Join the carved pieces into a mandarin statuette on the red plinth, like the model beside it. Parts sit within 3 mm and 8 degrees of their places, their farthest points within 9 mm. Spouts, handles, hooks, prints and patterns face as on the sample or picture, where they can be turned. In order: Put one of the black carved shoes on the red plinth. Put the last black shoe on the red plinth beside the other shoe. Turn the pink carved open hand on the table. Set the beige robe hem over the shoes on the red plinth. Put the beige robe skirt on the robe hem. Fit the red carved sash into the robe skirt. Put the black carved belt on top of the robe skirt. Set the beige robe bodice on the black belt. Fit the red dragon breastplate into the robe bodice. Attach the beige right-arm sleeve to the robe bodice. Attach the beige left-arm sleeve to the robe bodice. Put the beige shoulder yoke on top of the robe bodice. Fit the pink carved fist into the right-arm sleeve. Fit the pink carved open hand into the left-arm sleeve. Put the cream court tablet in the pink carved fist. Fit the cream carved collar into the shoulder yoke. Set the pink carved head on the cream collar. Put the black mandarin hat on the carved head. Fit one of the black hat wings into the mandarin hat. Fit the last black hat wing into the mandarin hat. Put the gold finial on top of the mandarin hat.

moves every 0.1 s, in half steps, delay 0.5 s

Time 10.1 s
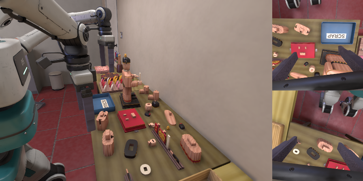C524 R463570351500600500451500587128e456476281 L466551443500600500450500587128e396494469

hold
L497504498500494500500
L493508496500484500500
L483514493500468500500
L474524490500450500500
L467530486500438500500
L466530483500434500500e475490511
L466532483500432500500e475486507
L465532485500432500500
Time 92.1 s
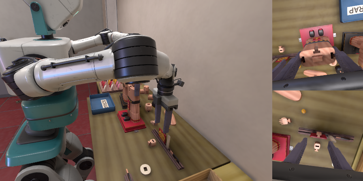C524 R536604383500600500536500407065e505512319 L503578427501600500465500594093e460513489

hold
hold
R500502500
R499508502501502498500
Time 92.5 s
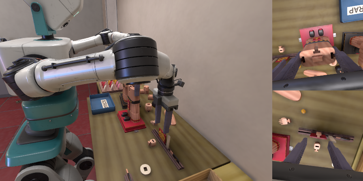C524 R536604383500600500536500407065e505512319 L503578427501600500465501594093e460513489

R498514503
R498516503500502500500
R499518502
R501518498
R500516496
R500520496
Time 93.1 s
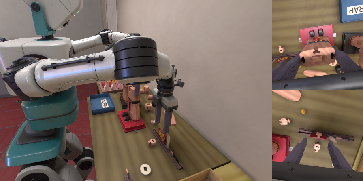C524 R536605383500600500536500407065e505513319 L503578427501600500465501594093e460513489

R501526498
R500528500
R500526500e503506506
R500516500
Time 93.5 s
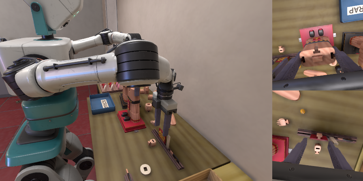C524 R536609383500600500535500406065e506514320 L503578427501600500465501594093e460513489

hold
hold
hold
R500498500500500500460 L498500499499502502510
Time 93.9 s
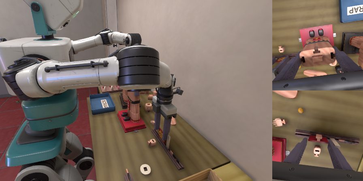C524 R536614383500600500535500406065e506517320 L503578427501600500465501594093e460513489

R500500500500500500460 L498500499499502502509
R500500500500500500460
hold
R500500500500500500460
R500500500500500500490
R500490500500500500490 L502492501
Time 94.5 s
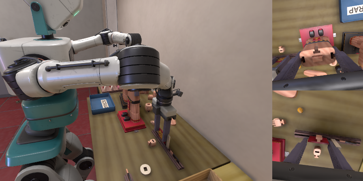C524 R536615383500600500535500406065e507517321 L503578427500600500465500594093e460513489

R500474500500500500490 L502476501
R487454502 L500458500
R466438508 L500442500
R442430513 L502434508500496500500e490462494
